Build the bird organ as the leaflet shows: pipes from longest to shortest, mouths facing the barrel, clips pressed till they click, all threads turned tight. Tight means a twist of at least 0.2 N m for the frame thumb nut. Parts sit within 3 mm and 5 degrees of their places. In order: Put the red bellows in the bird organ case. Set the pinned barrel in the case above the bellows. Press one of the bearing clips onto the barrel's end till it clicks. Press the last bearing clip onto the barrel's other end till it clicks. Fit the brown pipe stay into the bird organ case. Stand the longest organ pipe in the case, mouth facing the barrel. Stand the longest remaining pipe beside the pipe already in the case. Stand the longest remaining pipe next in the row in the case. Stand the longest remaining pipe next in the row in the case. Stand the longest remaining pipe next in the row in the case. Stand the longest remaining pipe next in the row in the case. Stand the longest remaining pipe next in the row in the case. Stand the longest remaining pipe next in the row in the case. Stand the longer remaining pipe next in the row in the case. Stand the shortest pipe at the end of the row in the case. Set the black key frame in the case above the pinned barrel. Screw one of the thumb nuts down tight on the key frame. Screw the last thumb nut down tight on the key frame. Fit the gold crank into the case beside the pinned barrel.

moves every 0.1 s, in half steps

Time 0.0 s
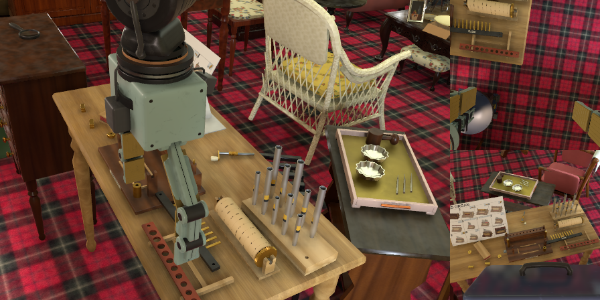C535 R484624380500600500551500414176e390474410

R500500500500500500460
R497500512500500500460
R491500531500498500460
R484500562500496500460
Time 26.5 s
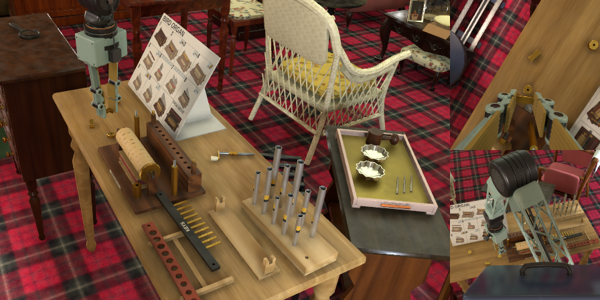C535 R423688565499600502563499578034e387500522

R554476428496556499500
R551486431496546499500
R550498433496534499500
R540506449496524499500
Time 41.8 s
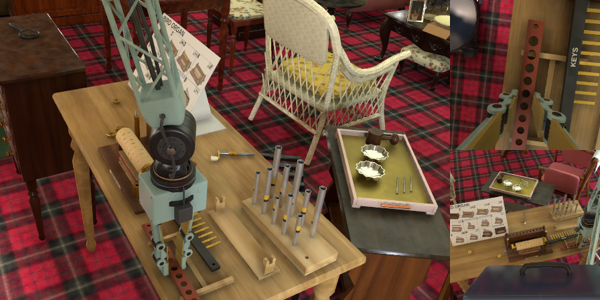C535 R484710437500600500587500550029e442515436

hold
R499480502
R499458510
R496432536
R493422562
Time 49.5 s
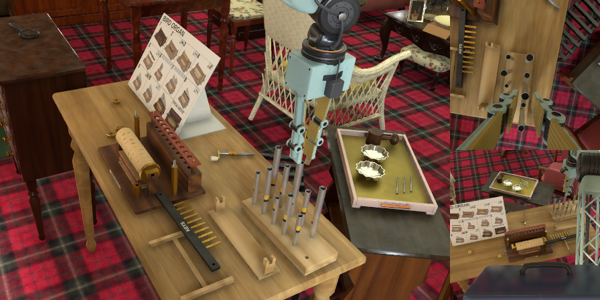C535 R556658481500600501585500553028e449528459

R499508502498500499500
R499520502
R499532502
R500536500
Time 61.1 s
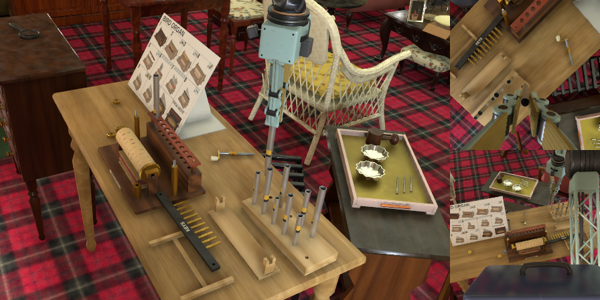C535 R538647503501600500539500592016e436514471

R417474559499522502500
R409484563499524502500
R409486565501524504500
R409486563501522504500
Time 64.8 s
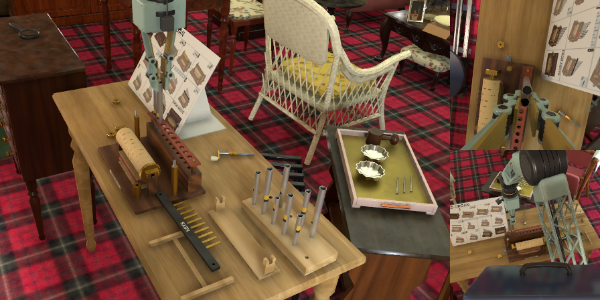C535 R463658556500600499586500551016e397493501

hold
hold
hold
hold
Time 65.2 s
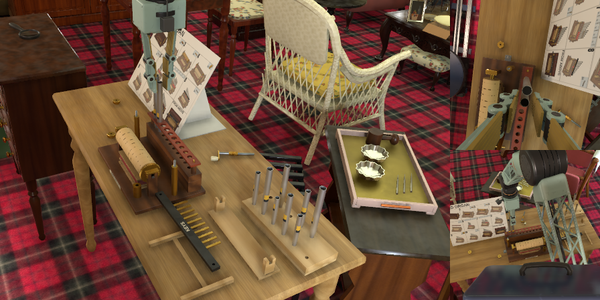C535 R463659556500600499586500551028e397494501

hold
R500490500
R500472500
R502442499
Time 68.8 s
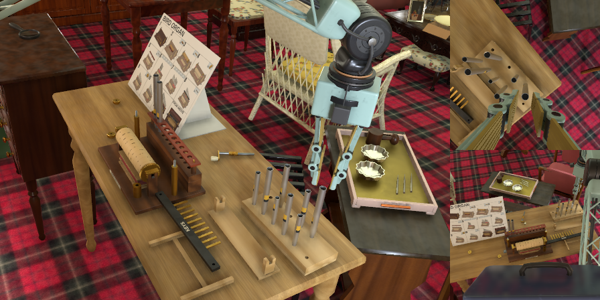C535 R567662463499600500595501468028e457539450

R502502501
hold
R499504502
R500516500
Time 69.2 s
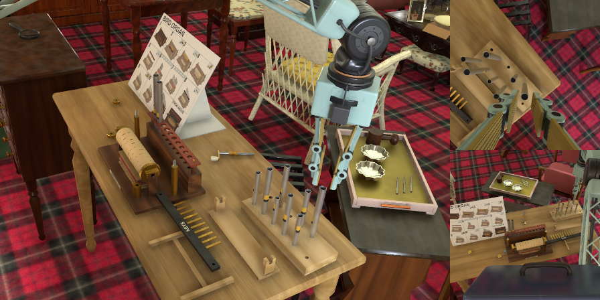C535 R568663463500600500595500468028e457538450

R500528500
R500536500
R500532500
R500526500
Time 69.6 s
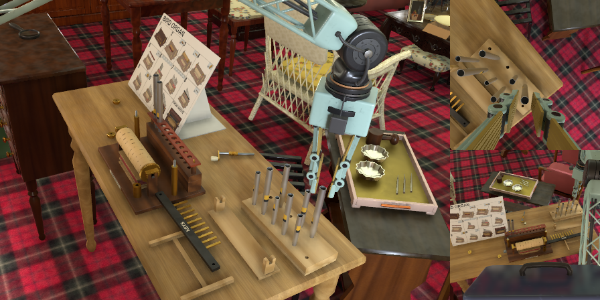C535 R567669463500600500595500468028e459541450

R500516500500500500484
R500510500
hold
hold
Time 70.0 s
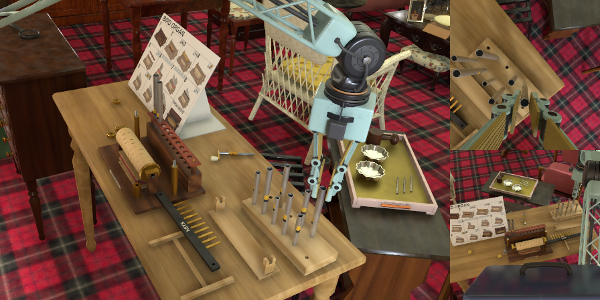C535 R568672463500600500595500468016e459542450

R500500500
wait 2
R500482500
R498458499
R494424500500498500500
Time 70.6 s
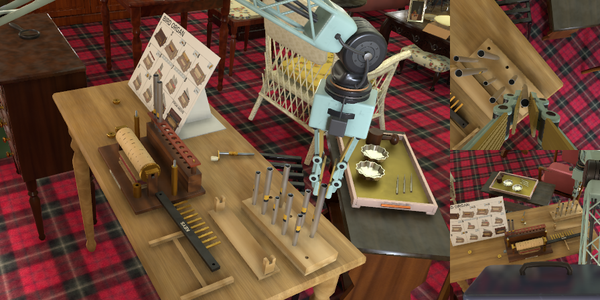C535 R567668463500600500595500468015e458540450

R489402503500496500500
R476390506500492500500
R464392509499488502500
R456396508499484502500
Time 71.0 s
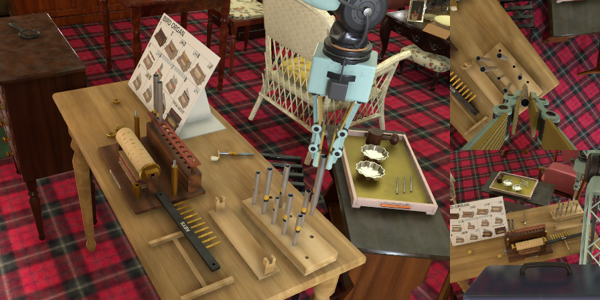C535 R563647464501600500596499474015e450527450

R455396510499484504500
R451398513499484504500
R449402519499484504500
R437416532499482504500
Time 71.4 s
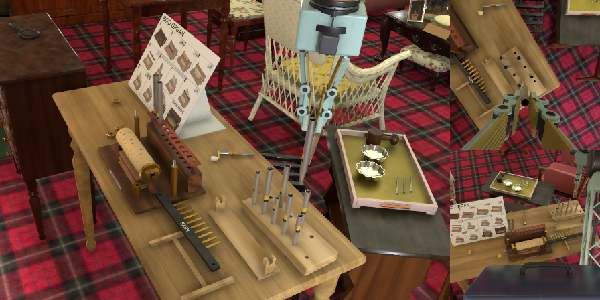C535 R553626467501600499599499485015e439512451

R427432546501482502500
R417458559499482502500
R414476567499482504500
R415492573501482504500
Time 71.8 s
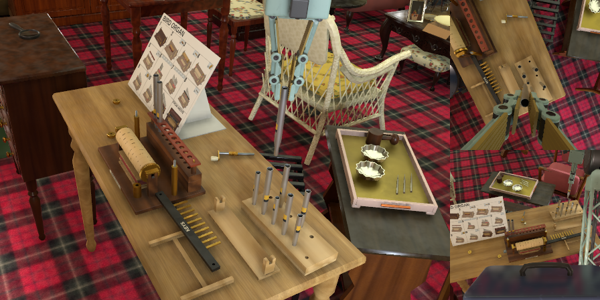C535 R537616478502600499600498498015e424498456

R415498573501484504500
R412500575501484504500
R414500575501484504500
R414500575501484504500
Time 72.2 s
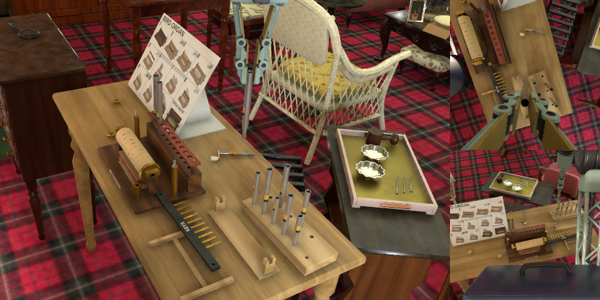C535 R519616494501600499599499510015e412489463

R415500573501484502500
R414500575501484502500
R416504576501484502500
R417514578501484504500
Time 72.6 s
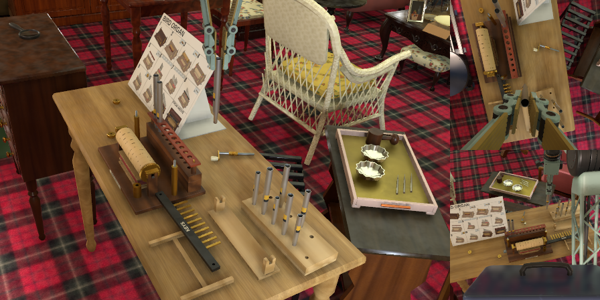C535 R501616509502600499598499521015e400483469

R422524578501484504500
R428536577501484502500
R434548577503484503500
R439558576503484503500
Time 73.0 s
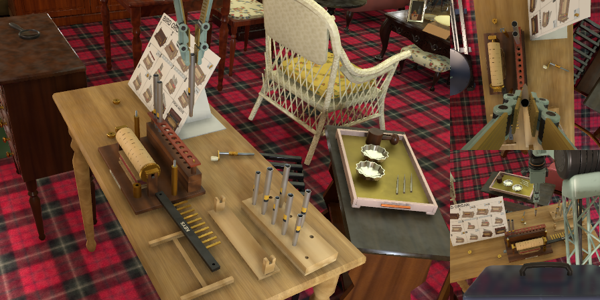C535 R485623525501600499594499533015e394481477

R443564575503484503500
R444568573501484502500
R446566572502484501500
R450562567502486501500
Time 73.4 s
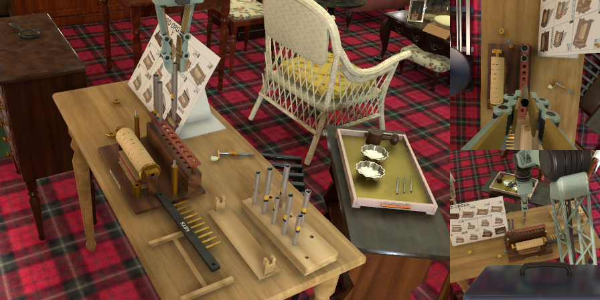C535 R474637541500600498590500544015e394485487

R456552560504488501500
R468538545504492501500
R480522526504494501500
R491510510
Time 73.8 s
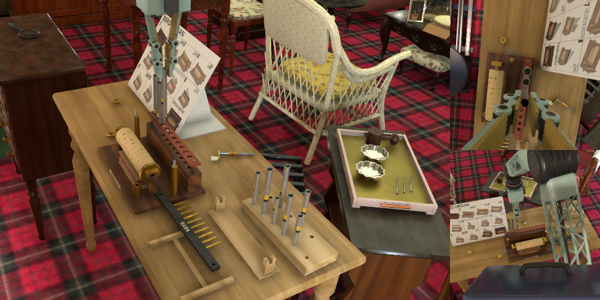C535 R466645550501600499587500550015e393488494

hold
hold
hold
R499508502
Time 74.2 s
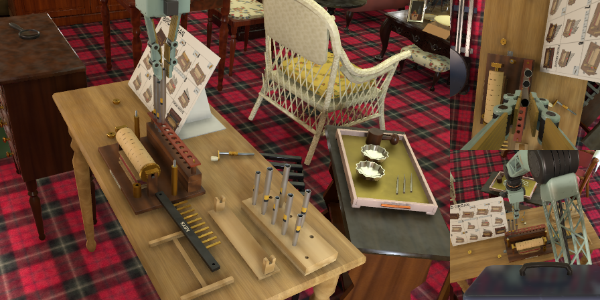C535 R466646551500600500587500550015e394488494

R499518502498502499500
R499528502
R500532500
R500534500
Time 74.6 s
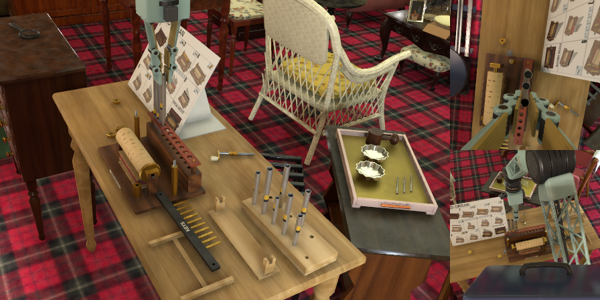C535 R466651551500600499587500549015e396490496

R500532500
R500526500
R500520500
R500520500
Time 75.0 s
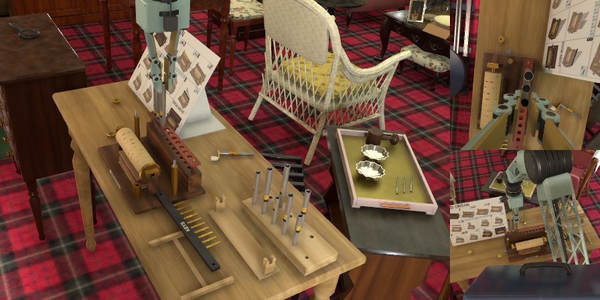C535 R466657551500600499587500549015e398492498

R500522500
R500522500
R501518498
R501510498
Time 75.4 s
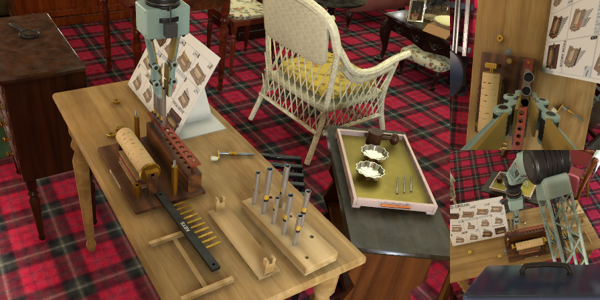C535 R466661551500600499587500549015e400494499

R500504500
hold
hold
R500502500500500500512
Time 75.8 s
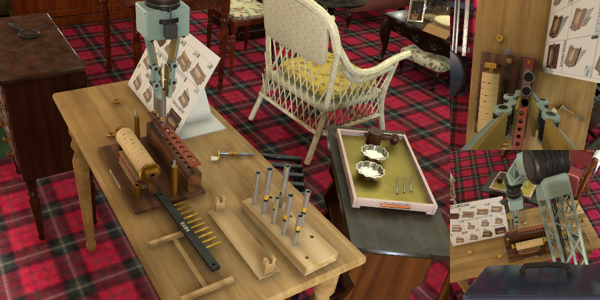C535 R466661551500600499587500549015e400494499

hold
hold
hold
R500488500
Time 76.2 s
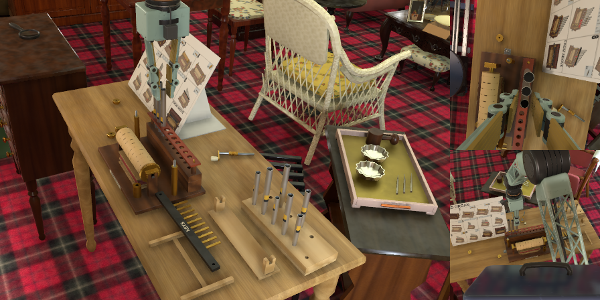C535 R466662551500600499587500549028e400494499

R500470500
R502442499
R506416493
R517414484500496500500
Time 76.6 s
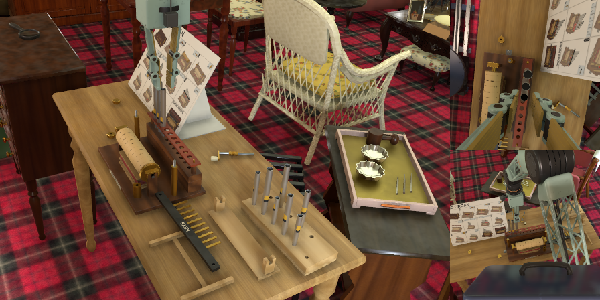C535 R467651550501600500587500549028e396490496

R532438469500490500500
R548478455499482502500
R562506443499474502500
R573520433500468500500
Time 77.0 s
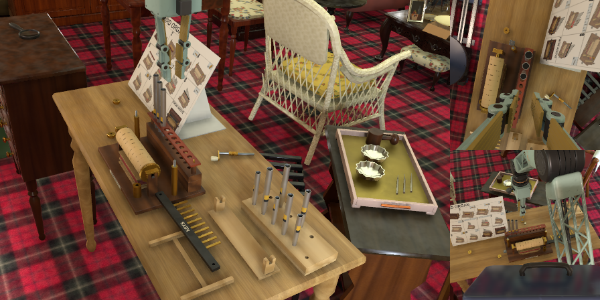C535 R476643542500600500580500559028e398488489

R579528427498468499500
R582528424498468499500
R582528424499468498500
R580528423501468498500
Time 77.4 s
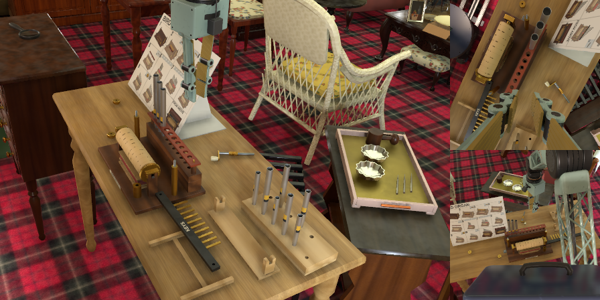C535 R492649526499600500564501577028e410494483

R580528423499468498500
R583530422499468498500
R582530424499470496500
R582528424499470496500
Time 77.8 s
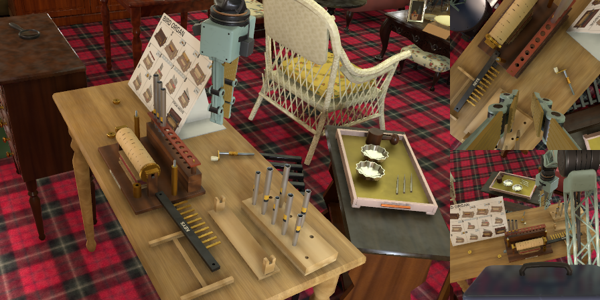C535 R509655510499600500545500589028e422501475

R582528424499468496500
R582530424499468498500
R582528424499468496500
R581528427499470496500
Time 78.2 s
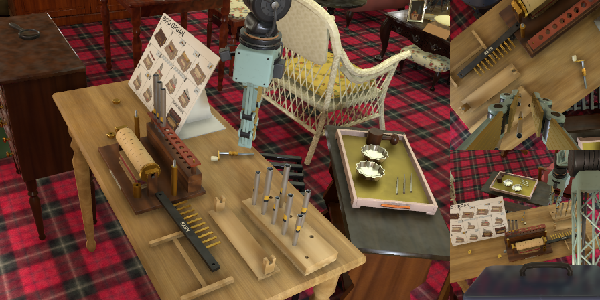C535 R526661495499600501523500597028e433510467

R574524432499472496500
R559520446499478496500
R540516463497486495500
R520508481497492495500
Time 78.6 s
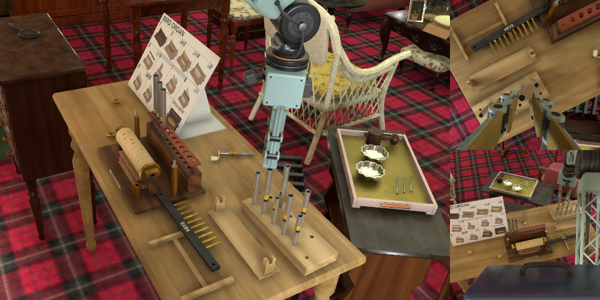C535 R538665483499600501507499600028e442518461

R508502494
hold
hold
hold
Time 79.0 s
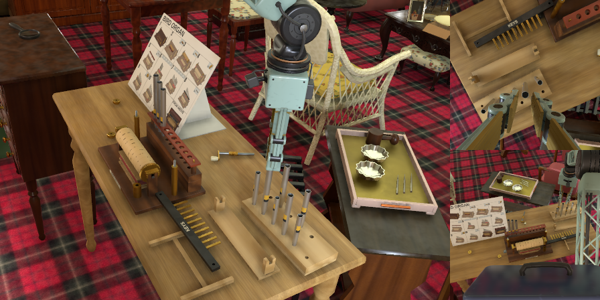C535 R539665482500600500505500600028e442518461

hold
R499510502
R500520500500502500500
R500532500
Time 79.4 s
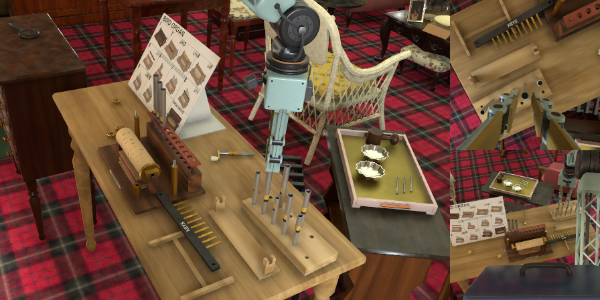C535 R539667482501600500506500600028e442518461

R500536500
R500530500
R500522500500500500483
R500510500
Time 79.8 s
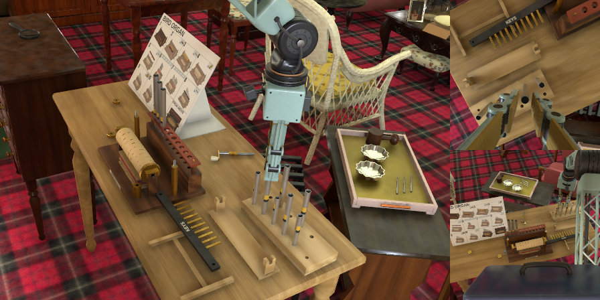C535 R539674482500600500506500600028e444522461

R500506500
hold
hold
hold
R502482501
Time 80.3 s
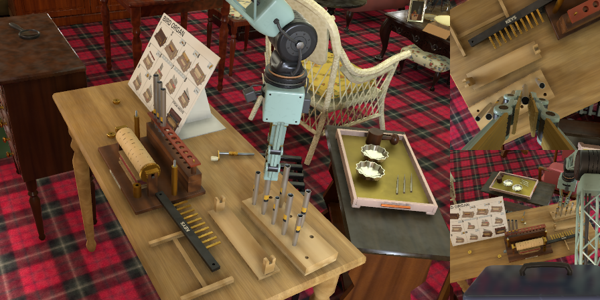C535 R539674482500600500506500600014e445522461

R500460500
R496426501
R487406501500502500500
R466404503499514502500
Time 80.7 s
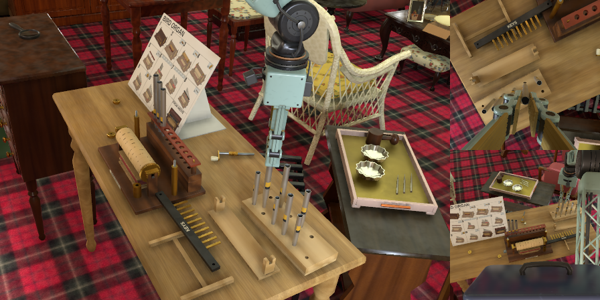C535 R538661482501600500507500600014e439514460

R445418505499526502500
R430440513499528502500
R425454522499528504500
R430476534499530504500
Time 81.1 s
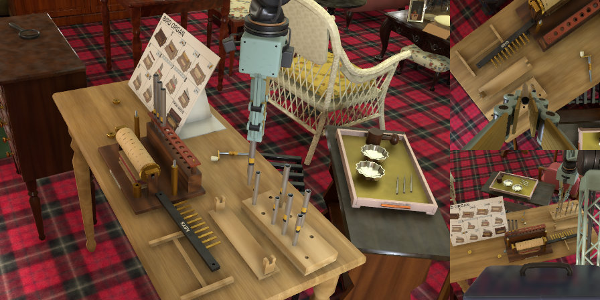C535 R525647485502600500525499597014e426501461

R436490542501534504500
R432496556501536504500
R424498568501538504500
R418500574499538502500
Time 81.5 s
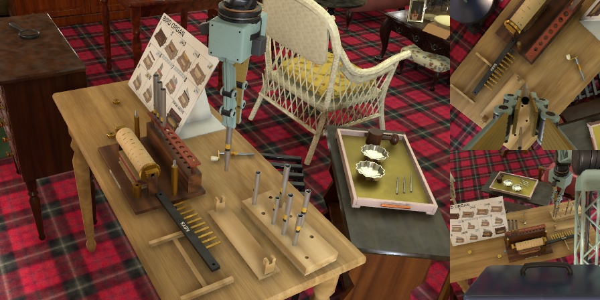C535 R511646496501600500549500587014e417494466

R418500574499538502500
R417500572501538502500
R419500573503538505500
R417500572503538505500
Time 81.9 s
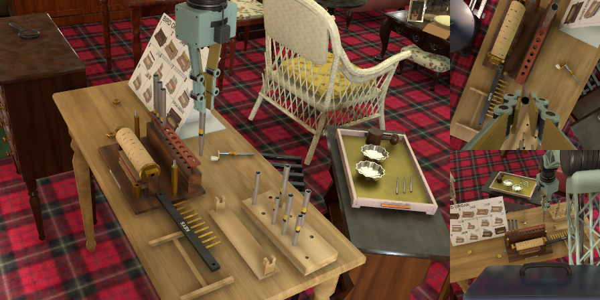C535 R494646511502600499571499570014e407489474

R421500571501538502500
R429500565501536502500
R439502560501536502500
R450502559503532503500
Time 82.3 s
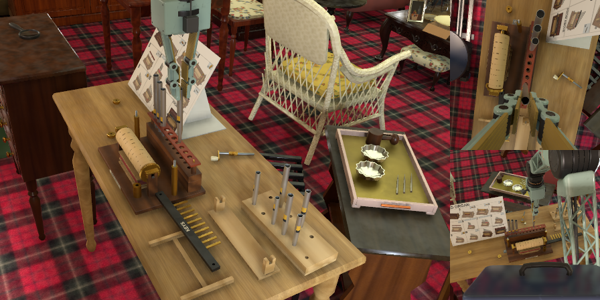C535 R479646525501600499588499548014e399486481

R457504563503528503500
R463508573501526502500
R470510577501524502500
R480508563502520501500
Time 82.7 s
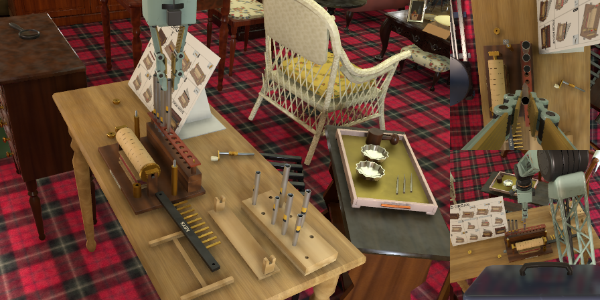C535 R471647539500600499595500530014e396487489

R489506538502514501500
R497504518
hold
hold
